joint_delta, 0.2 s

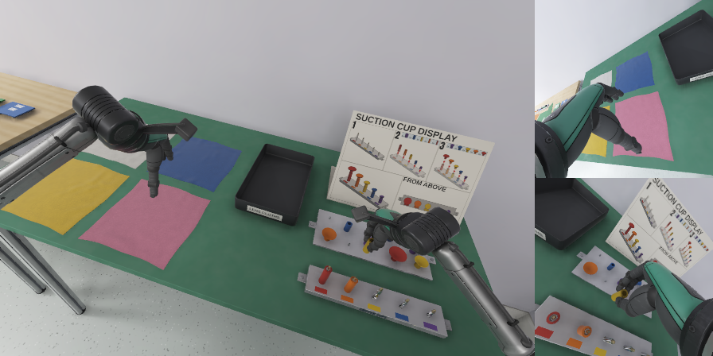R joints 42 54 -24 115 37 -92 50, 533 -301 122, 2 0 -100, 95 -32 2, 8, tips 15 33 124, 24 56 125, 6 57 125, -10 42 56, -22 41 51. L joints 91 43 -64 90 59 -84 42, 623 192 228, 0 0 -100, -100 -1 0, 96, tips 15 12 123, 21 -106 124, 4 -106 125, -13 -107 122, -28 -104 102. Torso joints 241. Base. Camera 191 21 619, 74 -11 -67, -4 -99 11

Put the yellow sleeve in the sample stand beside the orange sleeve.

R398580573592547511537492t503522491i497489496m499489495r500500501l500500500 L500500500500499500500500 B500500500
